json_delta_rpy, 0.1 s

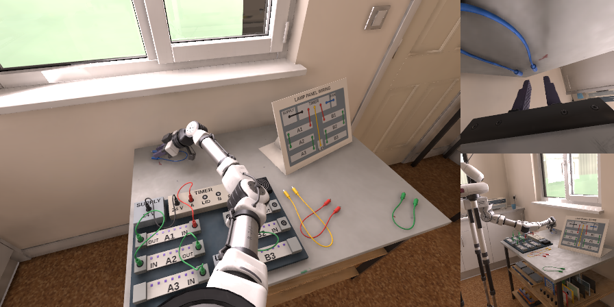R 956 94 48, 32 76 -57, -92 39 0, 26. Base. Camera 249 -23 654, 70 -20 -69, -28 -96 0

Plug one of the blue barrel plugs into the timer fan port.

{"arm": {"position": {"x": -0.1, "y": -0.4, "z": -1.0}}}
